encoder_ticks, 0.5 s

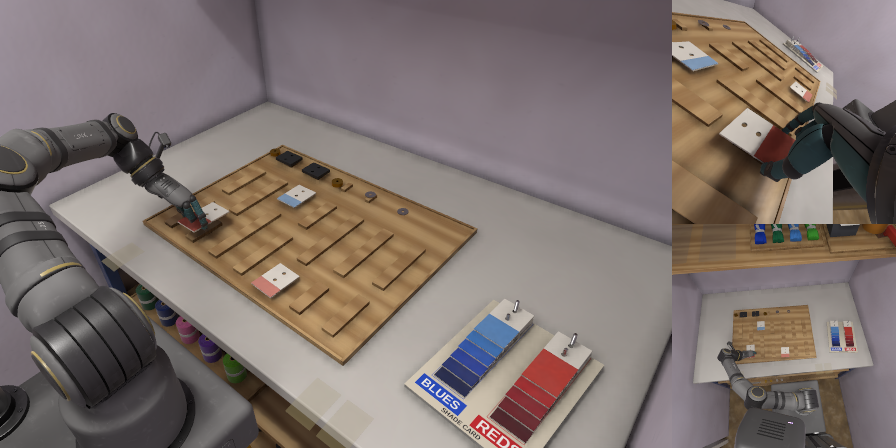R joints -91 63 -58 76 15 83 135, 380 309 50, 23 -1 -97, -1 -100 1, 32, tips 13 8 104, 12 69 105, 6 36 54. Torso joints 514. Base. Camera -24 -442 651, 58 53 -62, 65 -76 -4
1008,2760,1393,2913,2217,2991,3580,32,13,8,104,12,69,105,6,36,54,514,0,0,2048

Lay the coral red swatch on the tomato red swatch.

946,2620,1272,3207,2147,2833,3467,17,14,24,103,14,53,103,6,38,53,513,0,0,2048
